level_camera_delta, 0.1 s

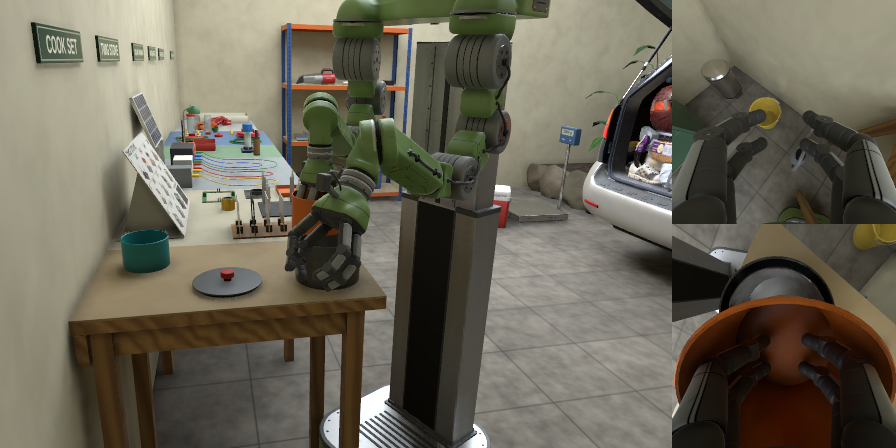R -35 365 1206, -1 100 0, -66 -1 -75, 34, tips 18 -22 147, 18 28 147, -18 25 147, -18 -24 148. L -32 317 748, -42 74 -52, -78 0 63, 40, tips 18 28 146, 18 -28 146, -18 -28 146, -18 28 146. Base. Camera 516, 1 30 95, 100 -2 0

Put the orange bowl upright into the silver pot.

R520500490500500499510t500497501i500507500m500507500r500492499 L500500500t500500500i500500500m500500500r500500500 B500500500
